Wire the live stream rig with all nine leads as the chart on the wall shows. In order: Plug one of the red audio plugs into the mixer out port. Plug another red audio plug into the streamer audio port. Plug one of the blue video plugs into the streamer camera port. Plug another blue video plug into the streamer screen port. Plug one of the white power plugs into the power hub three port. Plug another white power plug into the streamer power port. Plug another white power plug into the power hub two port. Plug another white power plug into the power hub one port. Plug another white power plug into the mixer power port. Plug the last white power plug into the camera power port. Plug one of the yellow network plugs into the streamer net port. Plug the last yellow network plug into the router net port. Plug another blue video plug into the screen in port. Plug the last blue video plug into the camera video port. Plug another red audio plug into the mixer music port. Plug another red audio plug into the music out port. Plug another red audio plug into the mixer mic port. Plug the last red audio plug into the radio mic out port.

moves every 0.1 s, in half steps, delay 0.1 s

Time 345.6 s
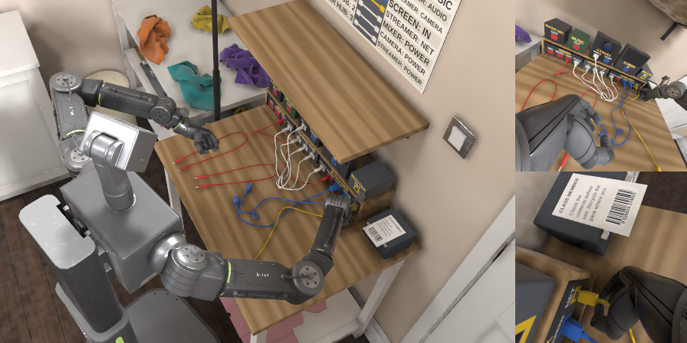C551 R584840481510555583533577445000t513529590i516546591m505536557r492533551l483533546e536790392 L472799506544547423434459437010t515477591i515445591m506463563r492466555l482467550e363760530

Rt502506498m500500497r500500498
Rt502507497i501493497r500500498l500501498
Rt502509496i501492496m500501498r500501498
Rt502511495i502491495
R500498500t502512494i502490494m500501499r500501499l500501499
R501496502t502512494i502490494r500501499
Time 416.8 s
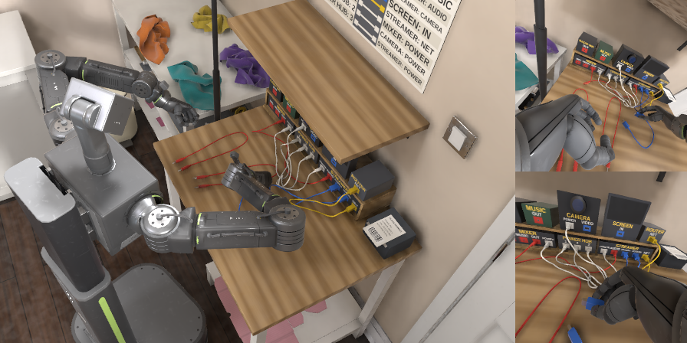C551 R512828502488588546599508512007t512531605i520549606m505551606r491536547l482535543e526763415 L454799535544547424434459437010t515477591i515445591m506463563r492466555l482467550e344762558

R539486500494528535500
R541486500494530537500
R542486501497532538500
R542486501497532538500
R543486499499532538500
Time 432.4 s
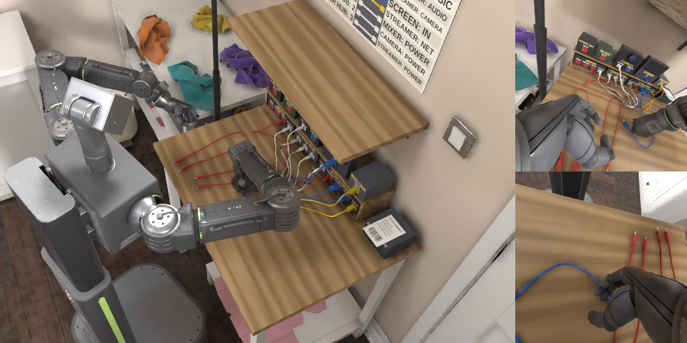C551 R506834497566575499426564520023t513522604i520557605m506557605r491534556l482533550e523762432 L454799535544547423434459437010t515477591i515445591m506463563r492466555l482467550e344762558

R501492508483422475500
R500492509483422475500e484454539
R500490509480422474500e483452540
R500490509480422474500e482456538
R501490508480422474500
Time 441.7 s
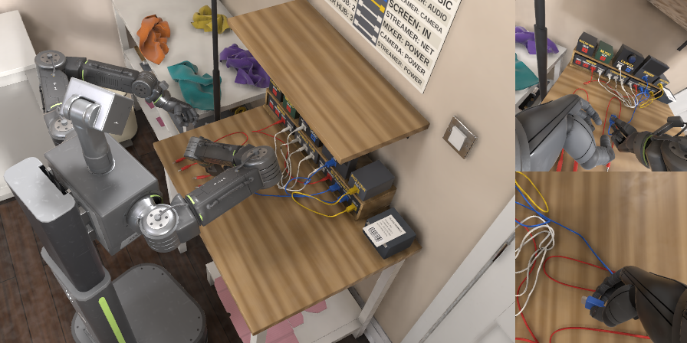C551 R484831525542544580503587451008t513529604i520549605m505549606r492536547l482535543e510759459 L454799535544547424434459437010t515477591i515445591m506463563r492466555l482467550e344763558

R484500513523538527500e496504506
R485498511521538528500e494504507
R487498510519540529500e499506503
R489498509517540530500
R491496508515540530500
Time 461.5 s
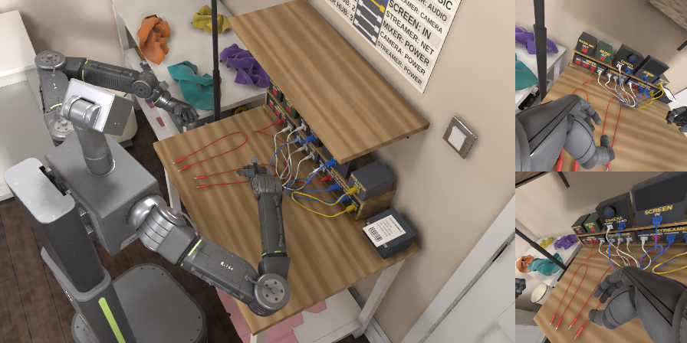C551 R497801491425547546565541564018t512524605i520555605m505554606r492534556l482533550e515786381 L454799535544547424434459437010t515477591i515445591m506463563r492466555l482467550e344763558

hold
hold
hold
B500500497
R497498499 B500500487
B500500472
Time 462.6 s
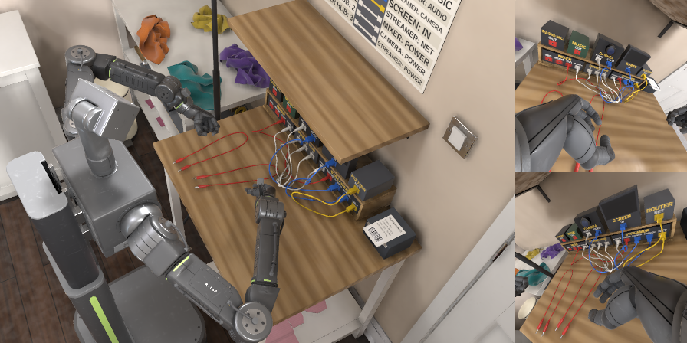C551 R507801468437547561577541548018t512524605i520555605m505554606r492534556l482533550e500786357 L475799521526547416422459453010t515477591i515445591m506463563r492466555l482467550e372763567

B501500426
B501500429
B501500436
B501500446
B501500458
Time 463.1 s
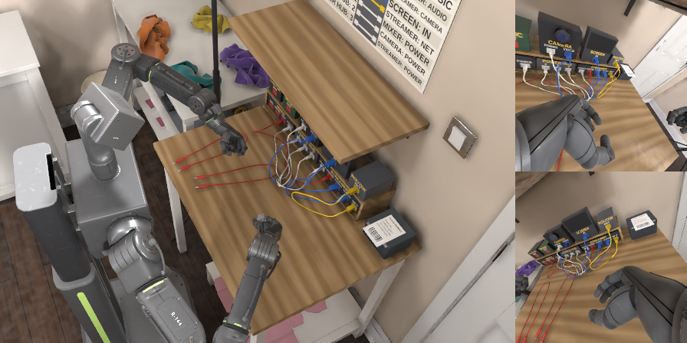C551 R512801441454547575587541528018t512524605i520555605m505554606r492534556l482533550e477786335 L493799500505547412413459473010t515477591i515445591m506463563r492466555l482467550e405763570

B500500471
B500500486
hold
hold
hold
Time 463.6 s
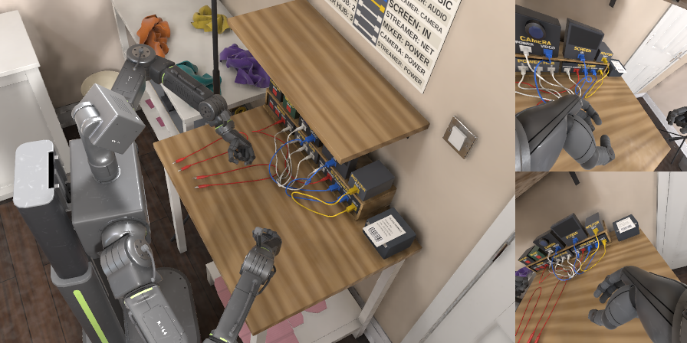C551 R512801435458547578588541523018t512524605i520555605m505554606r492534556l482533550e472786331 L496799495500547412411459478010t515477591i515445591m506463563r492466555l482467550e412763570

hold
hold
L494504502502506499500t500501500i500499500
L488508507506514498500
L478518514511528495500
L469526520516542491500
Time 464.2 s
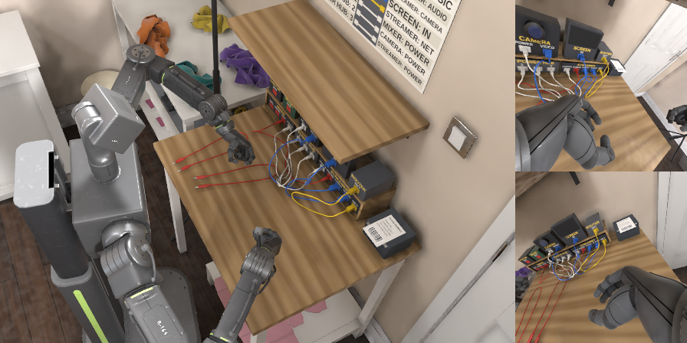C551 R512801435458547577588541523018t512524605i520555605m505554606r492534556l482533550e472786331 L495800495497548412410460481011t514477591i515444592m506463563r492466555l482467550e412763570

L461534526519556488500
L455538528520564487500
L454542529519570483500
L452542530518572481500
L452544530516572478500
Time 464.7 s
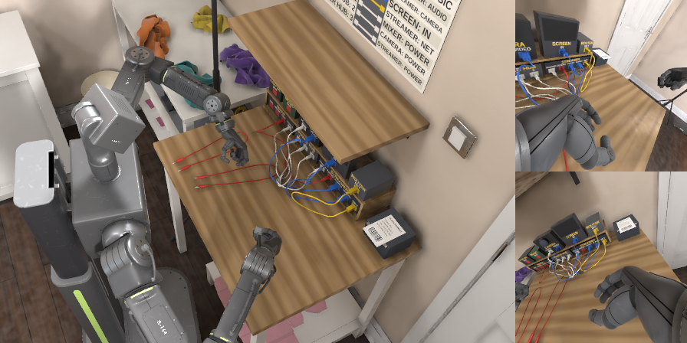C551 R512801435458547577588541523018t512524605i520555605m505554606r492534556l482533550e472786331 L487808501470560425406468512012t514478591i515444592m506463563r492466555l482467550e411766570

L450544530516572476500
L450544530513574475500
L450542530510574474500
L450542530508574473500e514504498
L449544529505576472500e514504498
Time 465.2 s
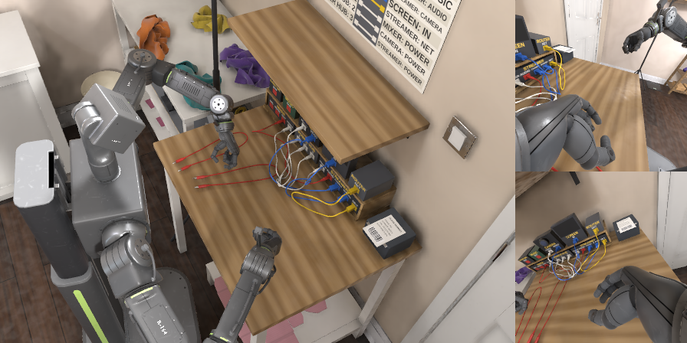C551 R512801435458547577588541523018t512524605i520555605m505554606r492534556l482533550e472786331 L477817508451572451418480554012t514478591i515444592m506463563r492466555l482467550e412768570

L449544529502576471500e510510498
L449544529499576472500e512514497
L451542528494574472500
L453544527493572475500
L460548524493562479500
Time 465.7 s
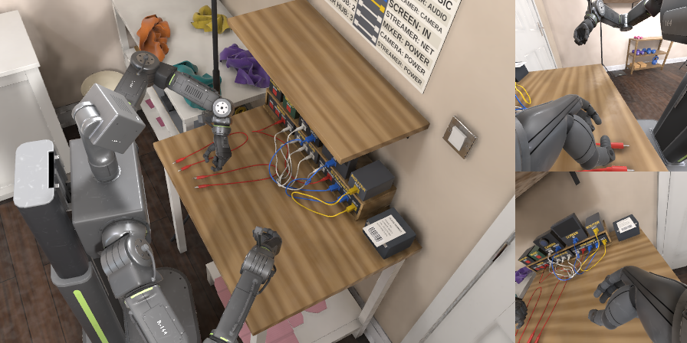C551 R512801435458547577588541523018t512524605i520555605m505554606r492534556l482533550e472786331 L467826514448582477451493587012t514478591i515444592m506463563r492466555l482467550e413770569

L467554519493550483500
L477562512495532489500
L485564506498520494500
L493554503
L496540500
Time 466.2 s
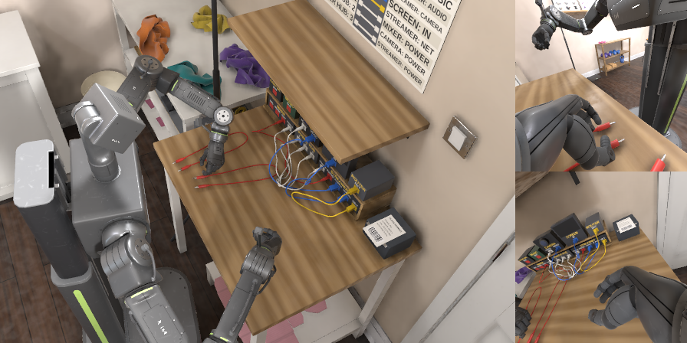C551 R512801435458547577588541523018t512524605i520555605m505554606r492534556l482533550e472786331 L462837518451586488477500597012t514478591i515444592m506463563r492466555l482467550e416774569

L497524499
hold
hold
hold
hold
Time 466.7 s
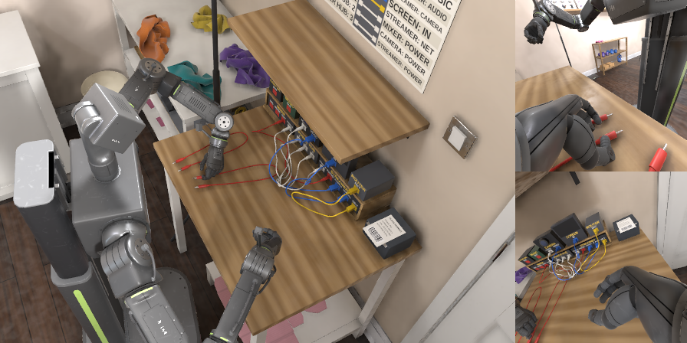C551 R512801435458547577588541523018t512524605i520555605m505554606r492534556l482533550e472786331 L462841518451586489478500598012t514478591i515444592m506463563r492466555l482467550e417776568

L500506500
L500512500501498497500
L499520503
L499524503
L498526501
L498526501
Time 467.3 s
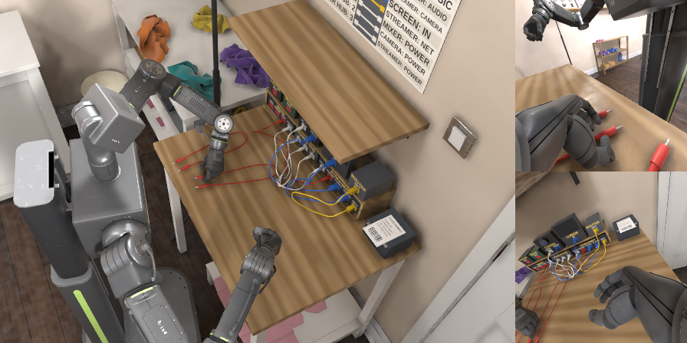C551 R512801435458547577588541523018t512524605i520555605m505554606r492534556l482533550e472786331 L462845518452587489477500597012t514478591i515444592m506463563r492466555l482467550e417777568

L499522498
L497516499
hold
hold
L498504501i499499500
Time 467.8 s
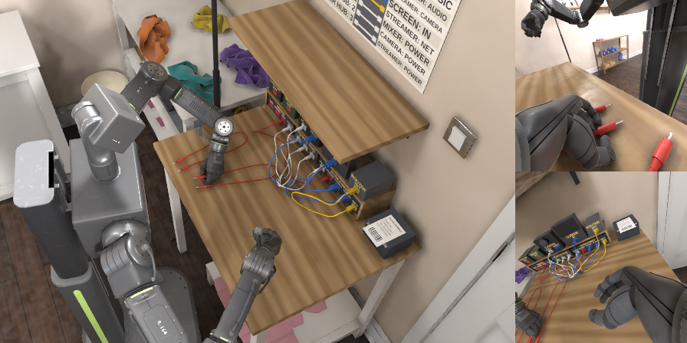C551 R512801435458547577588541523018t512524605i520555605m505554606r492534556l482533550e472786331 L462848518452587489477500597012t515478590i515444591m506463563r492466555l482467550e418778568

Li499499501
Lt499501501
hold
Lt499498501i500502501
Lt499495501i500504501
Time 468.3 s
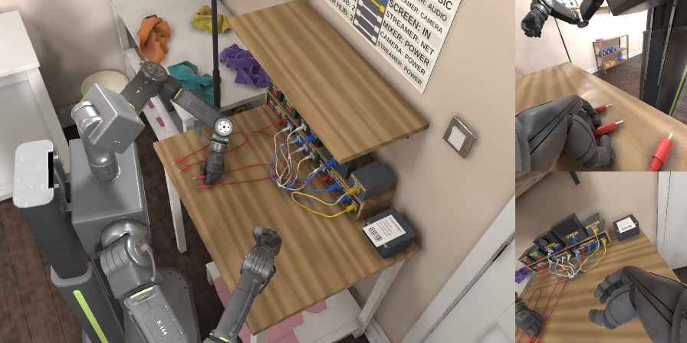C551 R512801435458547577588541523018t512524605i520555605m505554606r492534556l482533550e472786331 L462848518452587489477500597011t515478590i514444591m506463563r492466555l482467550e418778568

L498502501t499495500
Li500505500
Li501505500
hold
Lt499498500i500504500
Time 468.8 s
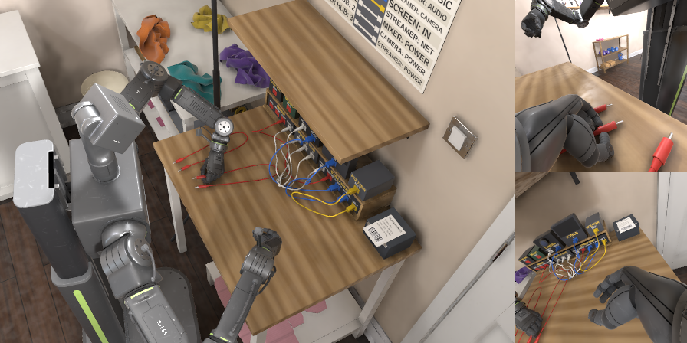C551 R512801435458547577588541523018t512524605i520555605m505554606r492534556l482533550e472786331 L462848518452587489477500597003t515473590i515451591m506463563r492466555l482467550e418778568

Li500504500
Lt499501500i500501500
Lt500495498i501506498m500500498r500500498l501500499
Lt501491496i502509495m500500497l501500498
Lt501489495i502511494r500500497
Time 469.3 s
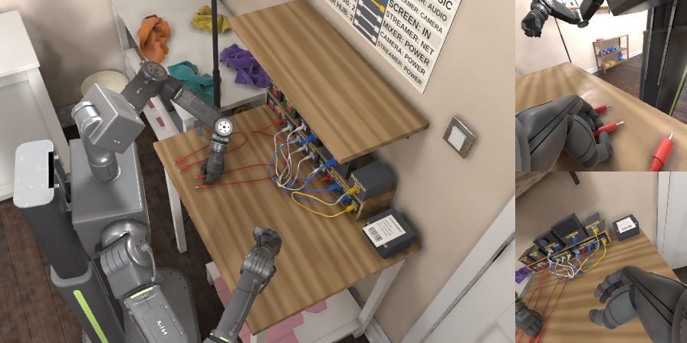C551 R512801435458547577588541523018t512524605i520555605m505554606r492534556l482533550e472786331 L462848518452587489477500597001t515472590i516454591m506463561r492466554l482467549e418778567

L497498499m500500497l500500498
L497492499r500500498l500500498e501492502
L497478499m500500497r500500498e499488503
L498460501t500493497i500507497r500500498l500500498e493480505
L498438501t500495498i499504498m500500497r500500498
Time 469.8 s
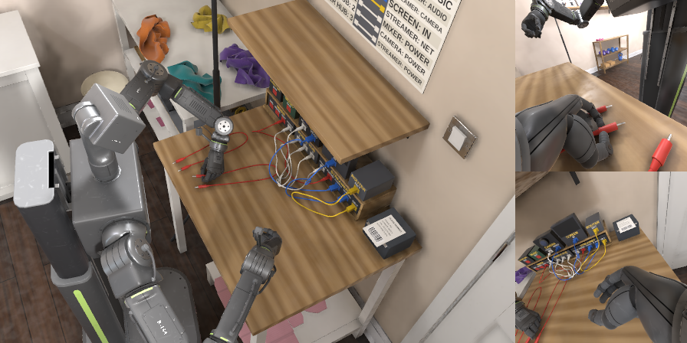C551 R512801435458547577588541523018t512524605i520555605m505554606r492534556l482533550e472786331 L462845518452587489477500597001t515472590i517454591m506463557r492466551l482467546e418776568

L502422504500496500500r500500498l500499498
L511420510500488500500m500500498r500499498
L520432522503478501500i501506497m500500498
L530454533503468501500t501493497i501507496m500499498r500499499l500499499
L538474542504460500500t501494498i501506497r500499499
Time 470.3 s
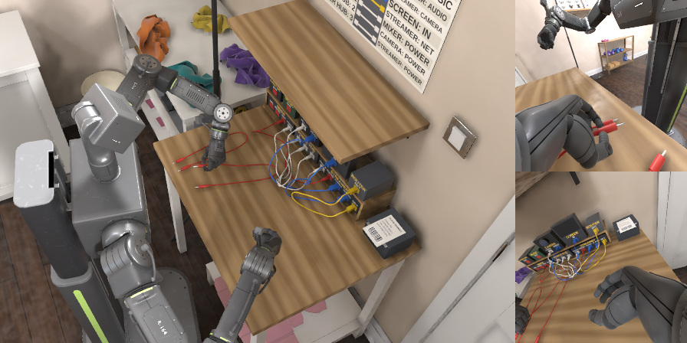C551 R512801435458547577588541523018t512524605i520555605m505554606r492534556l482533550e472786331 L465832521453587485468499595001t515472590i516454591m506463553r492466548l482466544e413771569

L542490547504454500500t501495498i501505498
L546496550504452500500
L545498548505452502500i501505497r499499499
L545498548505450502500t500493497i501506496
L543500549507450501500t501492496i502507495
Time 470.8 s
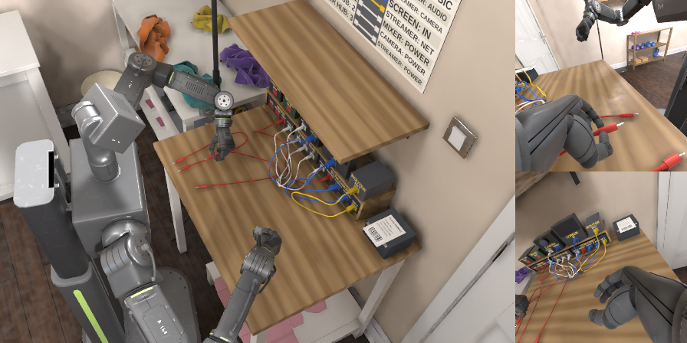C551 R512801435458547577588541523018t512524605i520555605m505554606r492534556l482533550e472786331 L474831530459587474440496580002t515472590i516454591m506462553r491464547l482465543e410770570

L540500548507450501500i502508495
L540500546507450501500t501490495i501509495
L540498546505450502500t501489494i500510494
L539498544504450500500
L537498545505450502500
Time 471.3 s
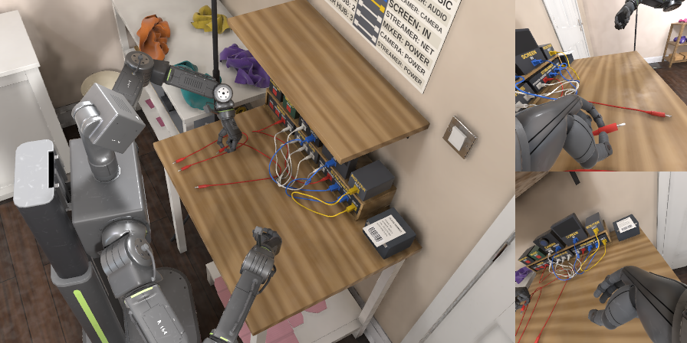C551 R512801435458547577588541523018t512524605i520555605m505554606r492534556l482533550e472786331 L483831539468588464417492555001t514472590i518454591m506462553r491464547l482465543e408770570

L535498541505450502500
L533498540503450503500
L533498540503450503500
L533498540503450503500
L532498538503450503500e496490502
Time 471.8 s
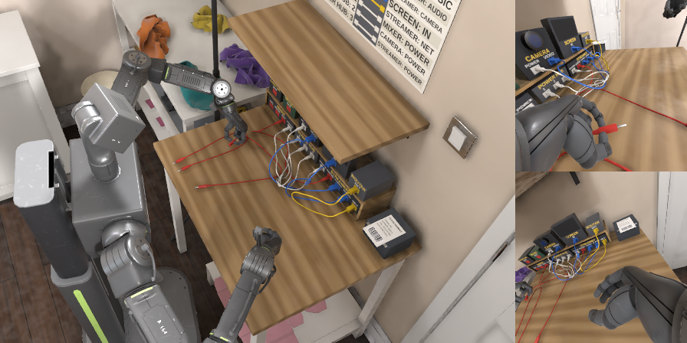C551 R512801435458547577588541523018t512524605i520555605m505554606r492534556l482533550e472786331 L490831547479588458404488525001t514472590i518454591m506462553r491464547l482465543e406769570

L529498537503450503500
L527498536503450503500
L527498536504450505500t503489494
L526498535502450506500
L526498535502450504500
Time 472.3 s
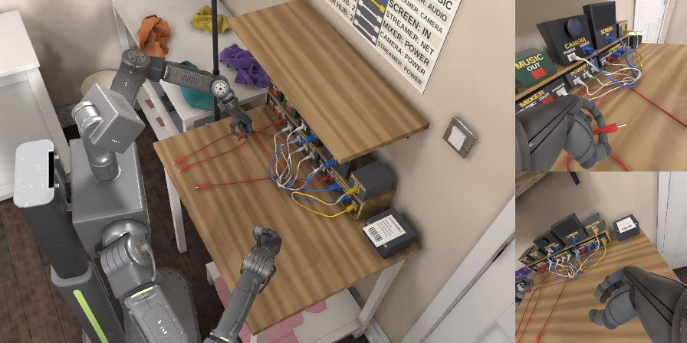C551 R512801435458547577588541523018t512524605i520555605m505554606r492534556l482533550e472786331 L496831554491588454402485491001t514472590i518454591m506462553r491464547l482465543e406768570

L523498534502450504500
L523498534502450504500
L522498532502450504500
L520498531502450504500
L519498529500450504500
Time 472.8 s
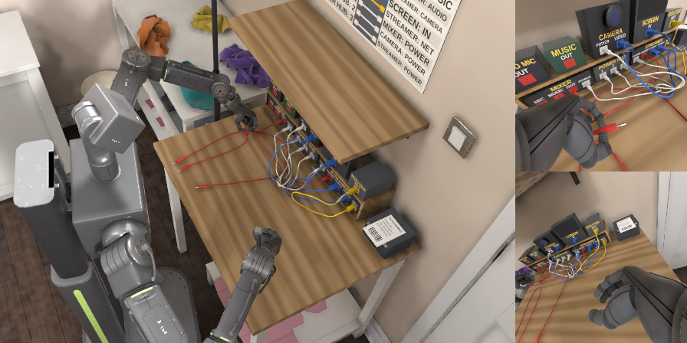C551 R512801435458547577588541523018t512524605i520555605m505554606r492534556l482533550e472786331 L501831561503588453411482459001t514472590i518454591m506462553r491464547l482465543e407767570

L517498530500450504500
L516498528500450504500t504490495i499508496
L516498528500450504500t503494497i498505498
L516498526500450504500t503495497i499504498e522494499
L516498526498450505500i500504498
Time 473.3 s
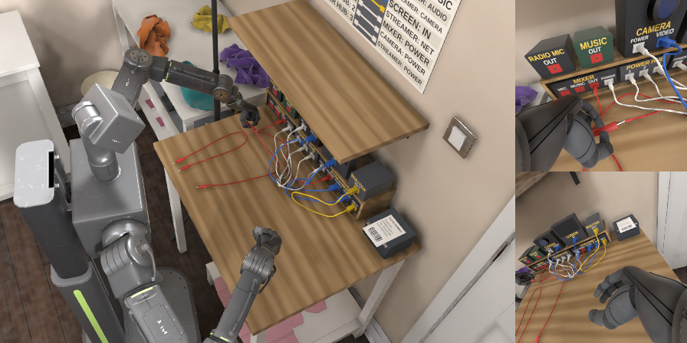C551 R512801435458547577588541523018t512524605i520555605m505554606r492534556l482533550e472786331 L505831567516588456430479432002t516472590i516454592m506462553r491464547l482465543e409767570

L513498525498448505500t501495498
L510498524498448505500t500495498
L510498522497450503500
L510498522497450503500
L509498520497450503500
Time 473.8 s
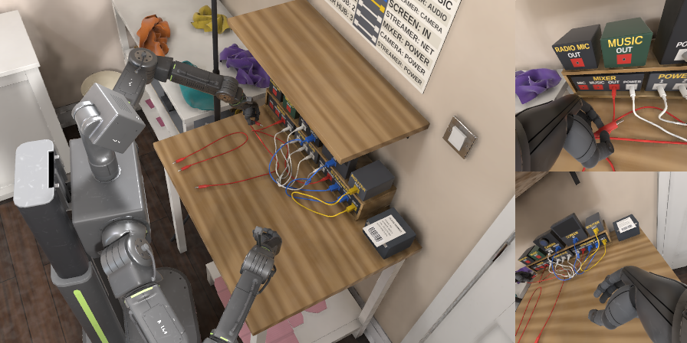C551 R512801435458547577588541523018t512524605i520555605m505554606r492534556l482533550e472786331 L508831572527588461457475413002t517472590i515453592m506462553r491464547l482465543e413767570

L509498520497450503500
L506498519497450503500
L505498517497450503500
L504498518497450503500
L503498516496450502500e533496495
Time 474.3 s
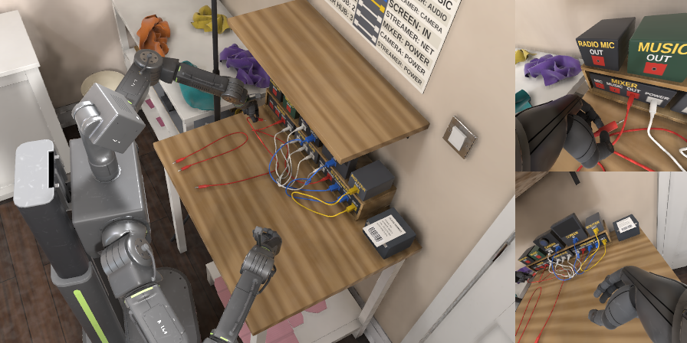C551 R512801435458547577588541523018t512524605i520555605m505554606r492534556l482533550e472786331 L510831576536588470489472405002t517472590i515453592m506462553r491464547l482465543e417767569

L503498516496450502500t499496498i501505497
L500498515496450502500
L499498513494450502500
L497498512494450502500
L497498512494450502500
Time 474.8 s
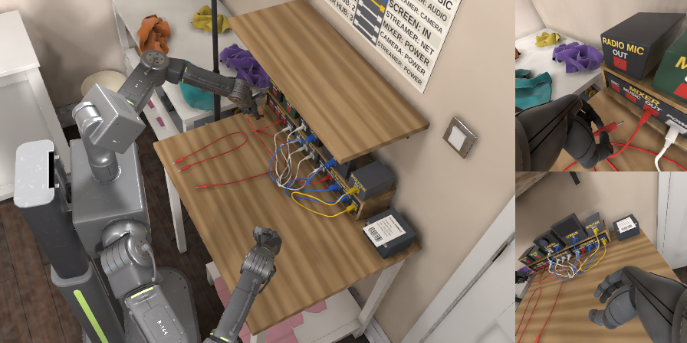C551 R512801435458547577588541523018t512524605i520555605m505554606r492534556l482533550e472787331 L511831580544588480522469408002t515472590i515454592m506462553r491464547l482465543e423767568

L497500512496450500500
L504506514496454500500
L511512515498462501500
L521524519498474501500
L531534521498484501500t500495499
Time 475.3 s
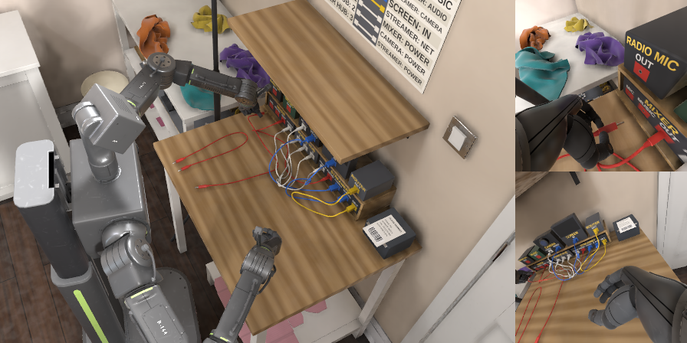C551 R512801435458547577588541523018t512524605i520555605m505554606r492534556l482533550e472787331 L512833583547588491547466418002t515472590i516454592m506462553r491464547l482465543e429768566

L538540523
L539540524t500494498i501507496
L533534521t500492497
L523524514t501491496i502509495
L514514507502500499500t501490495i502509494
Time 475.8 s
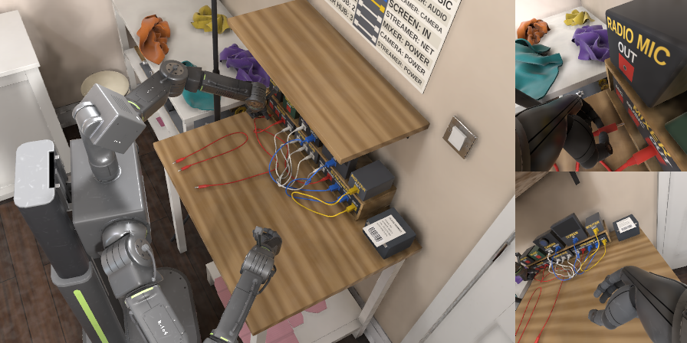C551 R512801435458547577588541523018t512524605i520555605m505554606r492534556l482533550e472787331 L519840588547588492550465421001t515472590i516454592m506462553r491464547l482465543e438773562

Lt501492496
Lt501495498i500505497
Lt500496498
hold
hold
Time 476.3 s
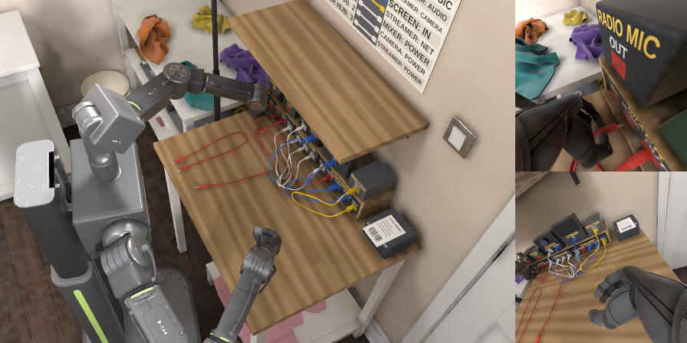C551 R512801435458547577588541523018t512524605i520555605m505554606r492534556l482533550e472786331 L520841588548588492550466420002t514472590i517454591m506462553r491464547l482465543e439773561

L500498500503492497500t501494498
L500498500503484492500
L502496499506478489500t501493497i500506496e507496497
L502496499506478489500
L502496499506484493500
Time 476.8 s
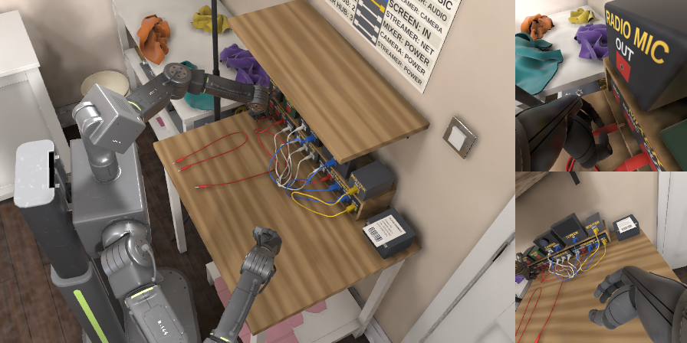C551 R512801435458547577588541523018t512524605i520555605m505554606r492534556l482533550e472787331 L521841588552585499556465425002t514472590i516454591m506462553r491464547l482465543e440773561

L500496500503490497500i501506497
L499498498
hold
hold
hold
L498498501497500503500
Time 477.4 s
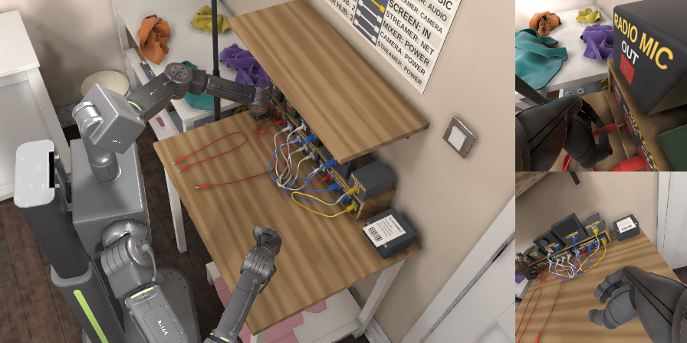C551 R512801435458547577588541523018t512524605i520555605m505554606r492534556l482533550e472787331 L521841588553585503559465427002t514472590i516454591m506462553r491464547l482465543e440773560

L498498501495500509500
L498498501492502512500
L500498500493502514500
L501498502
L501496502
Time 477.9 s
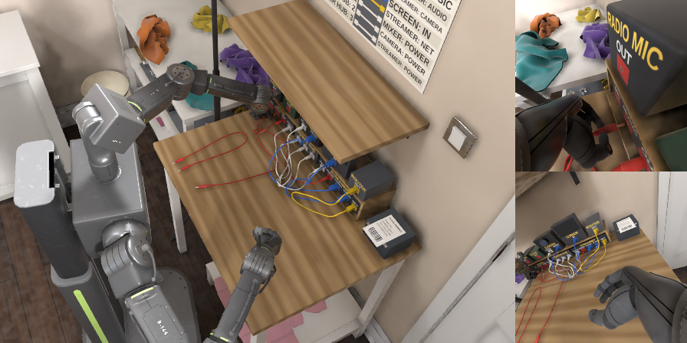C551 R512801435458547577588541523018t512524605i520555605m505554606r492534556l482533550e472787331 L521841589548588499560466428002t514472590i516454591m506462553r491464547l482465543e443773559

L503496503
L505498502
L505498502
L505498502
hold
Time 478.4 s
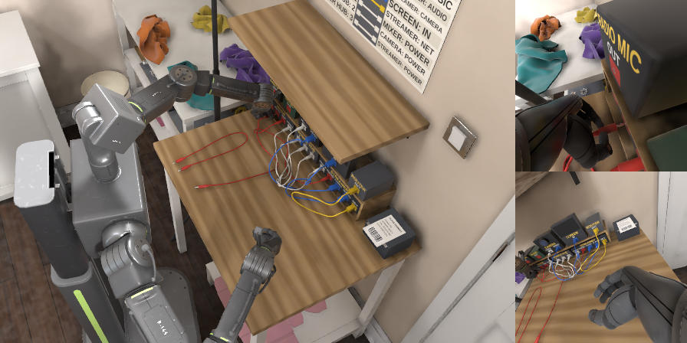C551 R512801435458547577588541523018t512524605i520555605m505554606r492534556l482533550e472787331 L522841589546589498561467428002t514472590i516454591m506462553r491464547l482465543e445773558

L503498501
Lt502492497i502508496
Lt502490496i502509495
Lt502489495i502510494
Lt502488494i500512493
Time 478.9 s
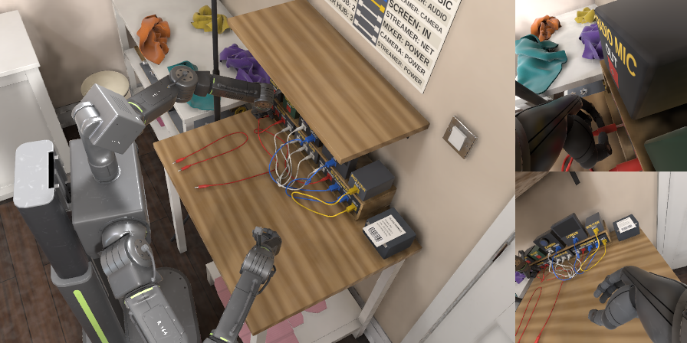C551 R511801435458547577588541523018t512524605i520555605m505554606r492534556l482533550e472787331 L522841589546589499561467428001t514472590i518454592m506462553r491464547l482465543e445773557

Lt503487493i501513492
Lt503486493i503513492
hold
L495498498
L492498497
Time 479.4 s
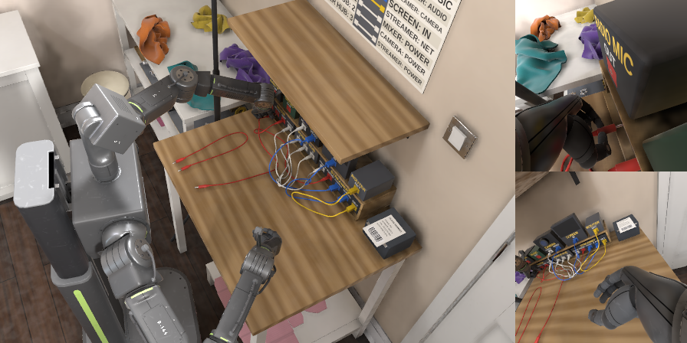C551 R512801435458547577588541523018t512524605i520555605m505554606r492534556l482533550e472787331 L523841589546589498561467428001t513471590i515454592m506462553r491464547l482465543e445773557

L489498494t503488494i503512492
L489498494t502492496i502509495l500500499
L489498494t502494497i501507496
hold
L497500497498500501500
